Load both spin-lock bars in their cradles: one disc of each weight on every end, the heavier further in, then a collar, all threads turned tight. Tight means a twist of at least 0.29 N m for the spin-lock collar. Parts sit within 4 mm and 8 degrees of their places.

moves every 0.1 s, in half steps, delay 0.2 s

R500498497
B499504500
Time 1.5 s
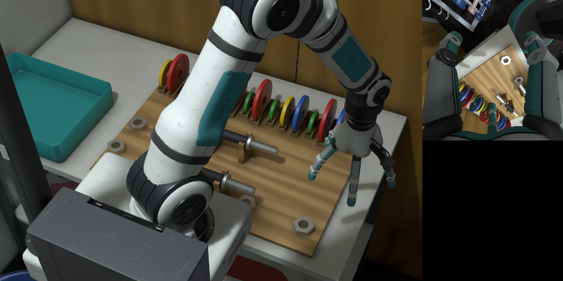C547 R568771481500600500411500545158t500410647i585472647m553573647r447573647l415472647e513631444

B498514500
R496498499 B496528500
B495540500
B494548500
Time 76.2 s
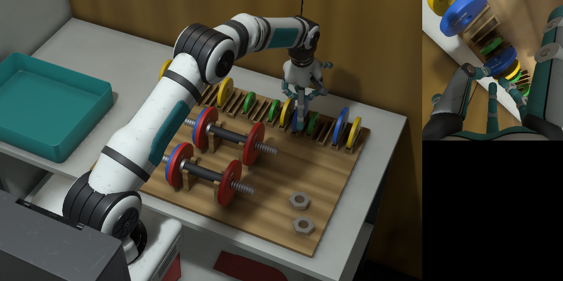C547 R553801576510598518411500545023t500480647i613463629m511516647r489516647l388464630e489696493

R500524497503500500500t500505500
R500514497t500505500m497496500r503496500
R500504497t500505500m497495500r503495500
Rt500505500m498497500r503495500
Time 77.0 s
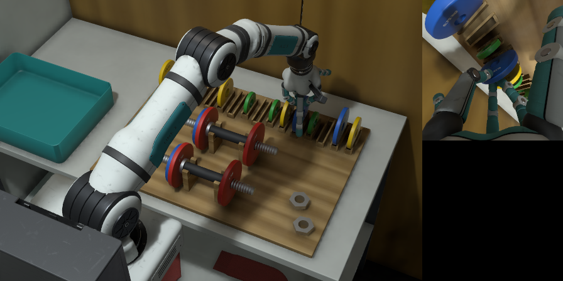C547 R552808576510598519411500545009t500488647i612464630m507511647r493511647l390465632e490699494

R500484497i494502505l505502504
R500470497i494502505r513480483l505502504
R500456497i494502505l506502504
R496452492l503501502
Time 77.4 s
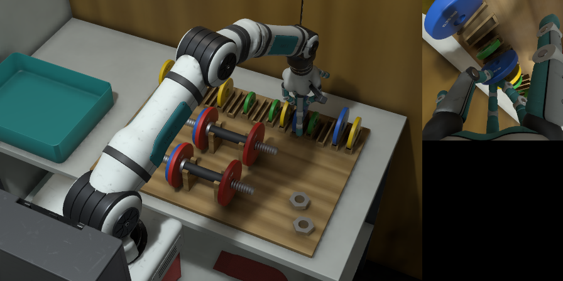C547 R553807576509598519411500545008t500489646i605466636m506510646r494510646l397467638e490699493

R488456470
R482468446r513479483l502501501
R475478423
R468486409m487480484l503501502
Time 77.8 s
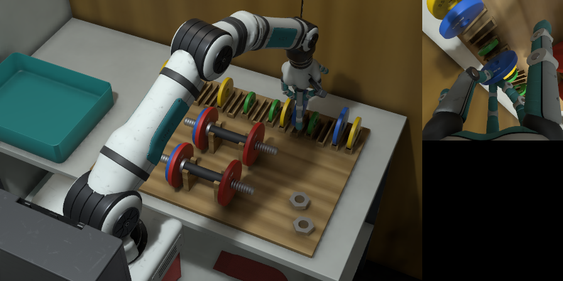C547 R551799572510598519411500545007t500489646i600468640m506510646r494510646l401468640e488692491

R465492404l504501502
R464496401
R465502404
R465510413r512479483l502501501
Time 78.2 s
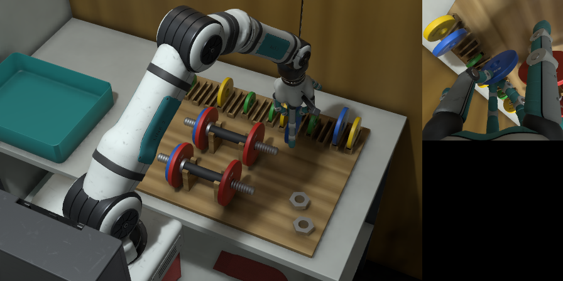C547 R544798553510598519411500545008t500489646i600468640m506510646r494510646l405470643e484677480

R472518433
R478522457m488479483l503501501
R488516480
R494508492
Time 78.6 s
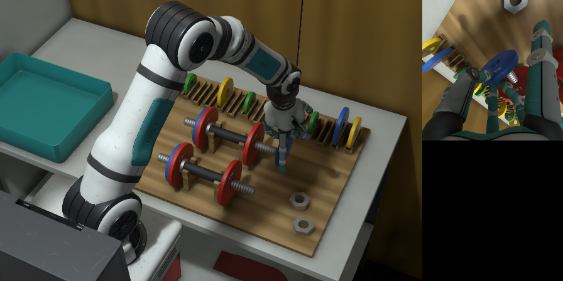C547 R537802537510598519411500545008t500489646i600468640m506510646r494510646l408470644e480669472

hold
R498498496
hold
hold
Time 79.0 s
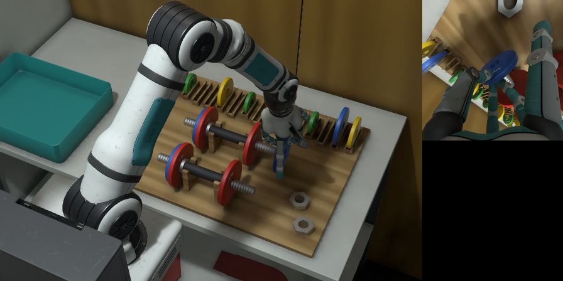C547 R536804535510598519411500545008t500489646i600468640m507510646r494510646l410471645e481670472

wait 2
R498494499
hold
R498494499
hold
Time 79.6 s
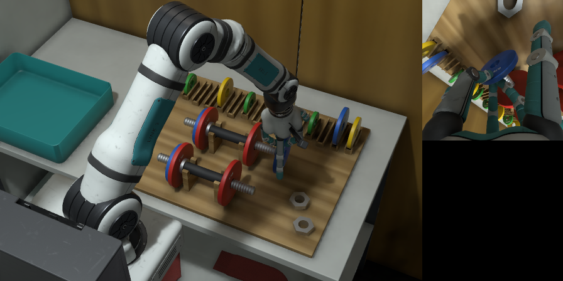C547 R536805535510598519411500545008t500489646i600468640m507510646r494510646l410471645e481670472

hold
R493492502
R485492506r511478483l501500500
R482494506
R485494506
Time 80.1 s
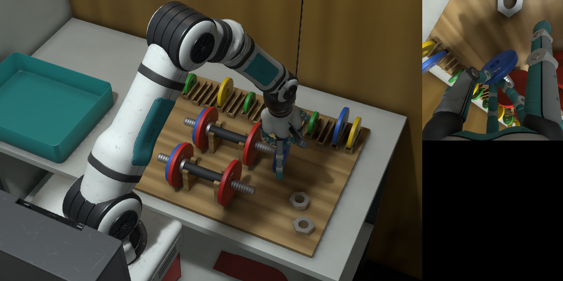C547 R536805535510598519411500545008t500489646i600468640m507510646r494510646l410471645e480670473

R485492506502500501500
R481492508503500505500
R474494510505500509500
R470496512507500513500
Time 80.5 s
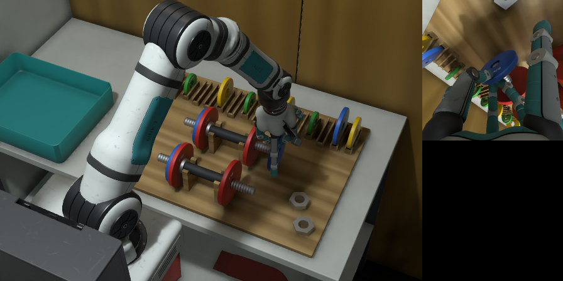C547 R533805537510598519411500545008t500488646i600468640m507510646r494510646l411471645e479669473

R475496508507500513500
R485494506505500509500
R493492502
R496494499500500503500
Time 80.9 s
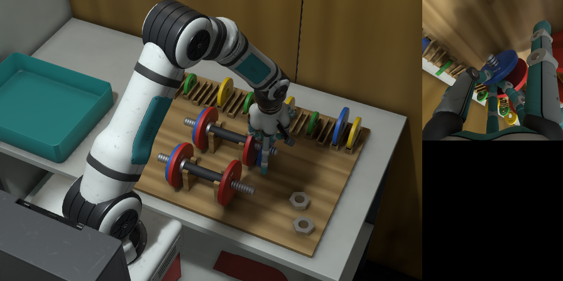C547 R526805540501597523411490545008t500488646i600468640m507510646r494510646l411471645e479669474

Rm489479484
hold
R498498499t500521486m491484489r509483488
R498500499t500507496m497494497r503494497
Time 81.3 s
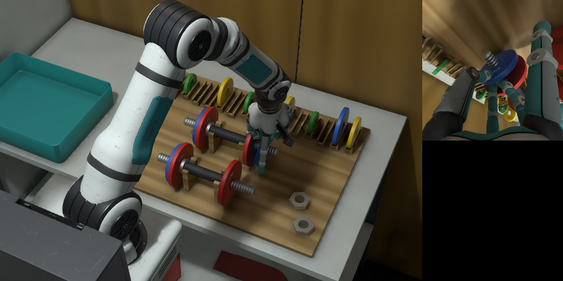C547 R525805541499597524411488545007t500488646i600468640m507510646r494510646l411471645e479670474

Rt500499500m500501500r499500500
hold
Rt500500499m500501499r500500499
R500492497t500500499m501501499r500500499
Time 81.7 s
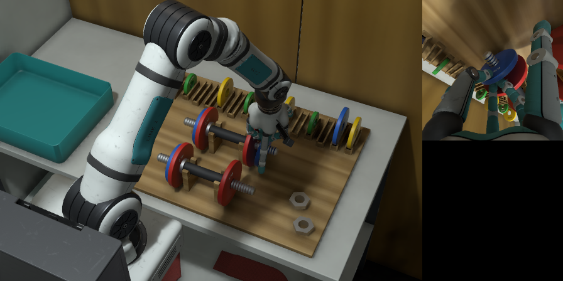C547 R525805541499597524411488545010t500487646i600468640m507510646r493511647l411471645e479670474

R500482497t500498499i501500499m502503499r498503499l498499499
R500474497t500493500i505498496m505507500r495506500l491497496
R497474497t500489500i507498494m508511501r492510500l484495491
R496478499499500502500t500488501i509497493m509512501r492510501
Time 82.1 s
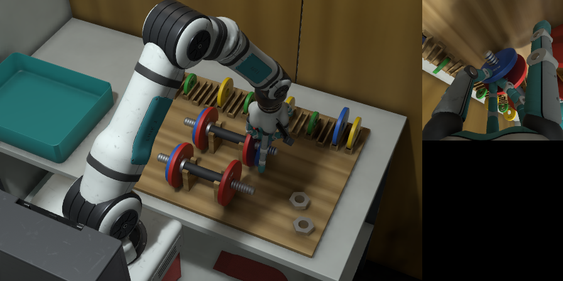C547 R525803541499597524411488545013t500485646i600468640m508511645r492512646l411471645e479669473

R496482502496500505500t500489501i508497493m507510501r493509501l488496491
R493486505490498510500t500490501i506498495m507510501r493509501l490497492
R489492507483496515500t500490500i503499497m506508500r493508500
R488498508479496519500i504499497m504505500
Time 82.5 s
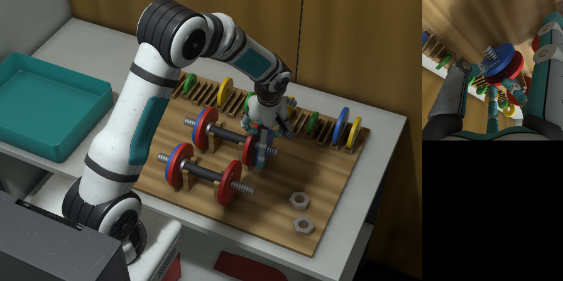C547 R525799541497597523412487545041t500471647i610464632m517524646r484523646l395466636e477667472

R485502509481496520500l498499498
R487504507483496517500
R492512504488496511500r500501500
R497530500495498506500
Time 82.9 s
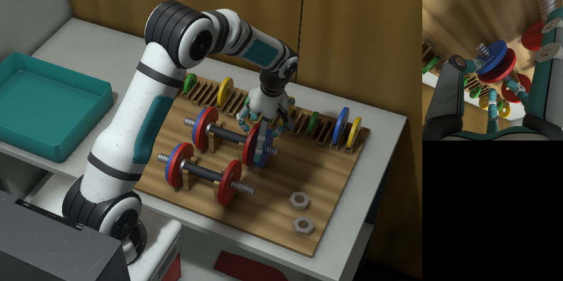C547 R522798543484598509412482545060t500462647i612464630m522531647r478530646l388464630e480672477

R496546499
R490540502
R482524506
R474510510
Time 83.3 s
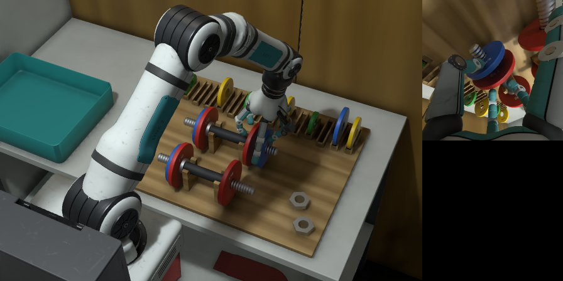C547 R520805544478598503413479544061t500462647i613463629m523531647r478531646l387463629e483678482

R469502513
R474498510t500503499
R485498506
R492498504t500504499
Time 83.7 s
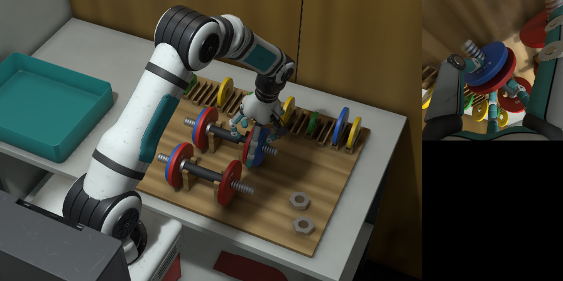C547 R516808546479598504413479544062t500459647i613463629m523531647r478531646l387463629e482679484

hold
Rt500507499
hold
Rt500508498
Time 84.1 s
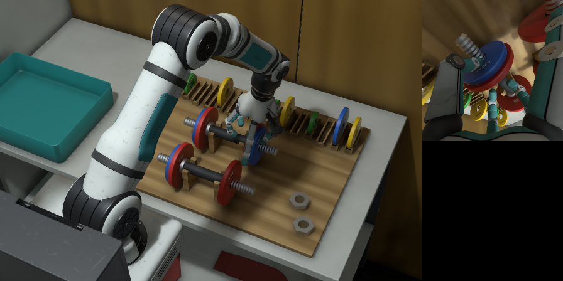C547 R514808547479598503413479544063t500458647i613463629m523531647r478531646l387463629e481679484

Rt500509498
Rt500510498
R500496497t500510498
R507490495t500511498
R509480495503500500500
R508466494504500498500
R504452495508502496500t500506498
R507446498509502495500t500504499m499499500r501499500
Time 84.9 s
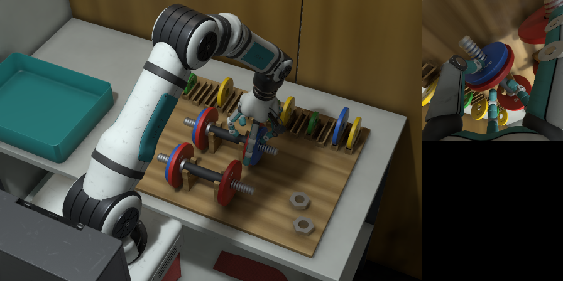C547 R515807546479598504413479544060t500463647i613463629m523531647r478531646l387463629e481678483

R530464504508502494500t500499500m497496500r503496500
R560488515505502491500m495493500r505493500
R585500523503500490500t500497501m494491500r506491500
R599500527504500488500m493491500r507491500
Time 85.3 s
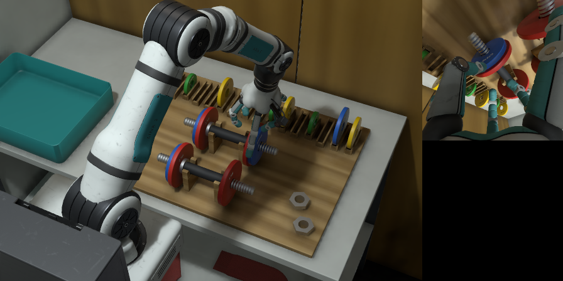C547 R518797547483598510412480544055t500468646i613463629m522530647r478530646l387463629e479673478

R604498525506502487500m493491500r507491500
R601498525504502485500t500508498i498500502m497496498r503496498l501500501
R601498525505502484500t500501500i500500501m499499500r500499500l499500500
R602498526505502484500t500503500m499498500r501498500
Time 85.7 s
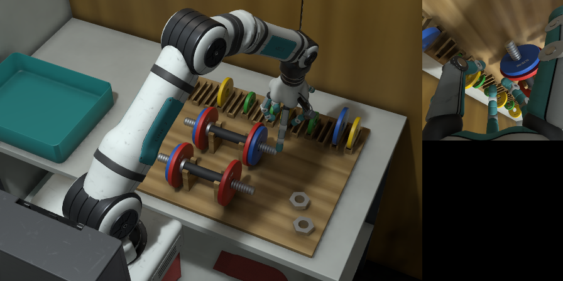C547 R539798552491599513411486544040t500465647i613463629m514520647r486520647l387463629e487680481

R602500526508502481500t500504501
R599504527508502478500t500509500
R588506522505500484500t500511500m499499500
R570508518t500509496i499500500m494492496r506492496l501500500
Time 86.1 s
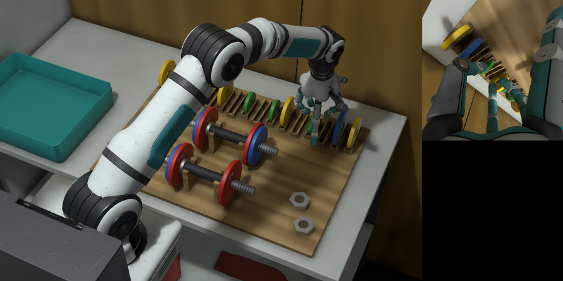C547 R559797558501599516411494545034t500469646i612464630m513518647r487518647l387463629e495691484

R545510511t500500501i501500499m499500500r500499500l499500499
R523510503t500500501m501501501r499501501
R507504501t500505498i502499498m498497498r502497498l498499498
R500502500t500517490i499500500m492488492r509489492l501500501
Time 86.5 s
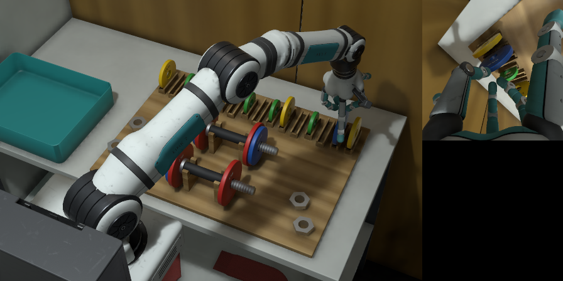C547 R578800563509598518411500545018t500480645i609464632m509513645r491512645l390464632e501704486

Rt500500501i504499496m501502501r499502501l497499497
Ri504499496
Rl497499497
Ri502499498l497499497
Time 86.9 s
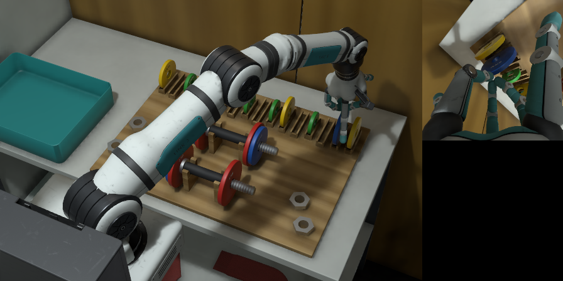C547 R579801563509598519411500545006t500489641i608465634m507508642r493508642l390464632e502706486

R498500499
R500510497
R500522497t500502500i504499496m499499500r501499500l498499498
R498528499t500505500m497496500r503496500
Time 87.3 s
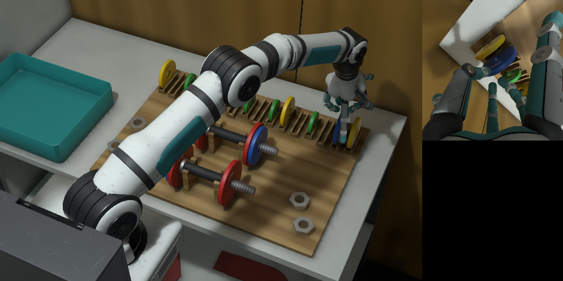C547 R579801563510598519411500545022t500481647i608465633m511515646r489515646l389464631e502706487

R498526499t500505500
R498514499t500505500m497496500r503496500
Rt500505500m497495500r503496500
Rt500502500m500499500r500499500
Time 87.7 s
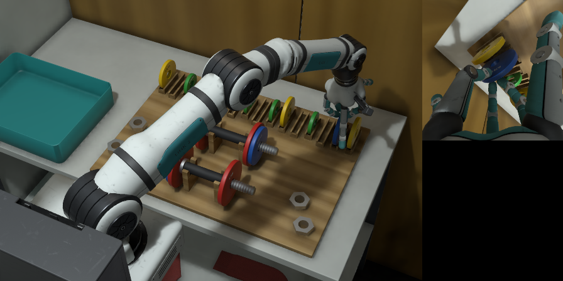C547 R579807563509598519411500545016t500485647i609465633m509513647r491513647l388463630e503709487

Rt500511493i503499497m495492494r506492494l501501501
Rt500521485i500499500m489484487r511484487l504501504
Rt500527478i497501503m485478481r515479481l507502506
R500494497t500526480i495502504m486479483r514479483l507502506
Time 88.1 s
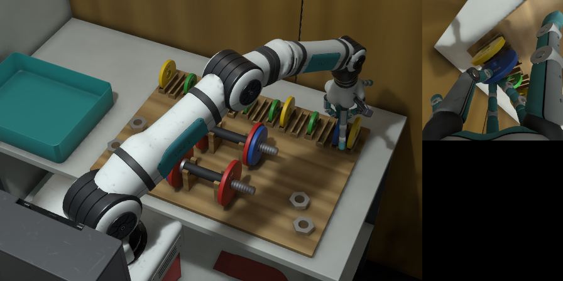C547 R579807563510598519411500545011t500488647i609465633m508511647r492511647l388463630e503709487

R500482497i494502505l506502505
R498468496i495502504l506502505
R497456497i495501503r513479483
R491452492
